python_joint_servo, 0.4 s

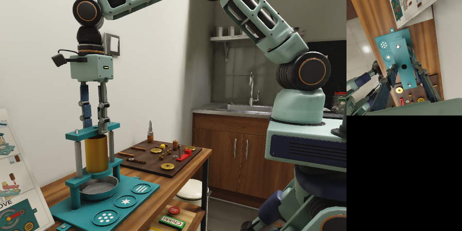R joints -26 41 13 75 -10 65 -52, 522 326 216, 1 -1 -100, 100 2 1, 43. Torso joints 350. Base. Camera 78 727 339, 45 -88 -17, -89 -46 1
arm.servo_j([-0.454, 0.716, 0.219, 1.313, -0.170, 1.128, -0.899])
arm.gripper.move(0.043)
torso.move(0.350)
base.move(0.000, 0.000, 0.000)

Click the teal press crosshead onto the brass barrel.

arm.servo_j([-0.437, 0.704, 0.230, 1.317, -0.154, 1.130, -0.914])
arm.gripper.move(0.034)
